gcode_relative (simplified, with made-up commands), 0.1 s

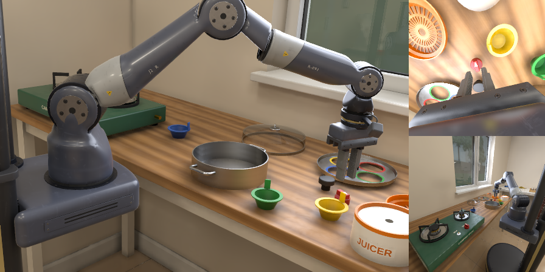R 518 -411 925, 0 1 -100, -97 26 1, 24. Base. Camera -429 -919 1350, 65 68 -33, 74 -67 5

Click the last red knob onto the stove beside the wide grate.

G91 G1 X0.2 Y-0.1 Z-1.6 A-0.2 B0.0 C-0.1 S23.7
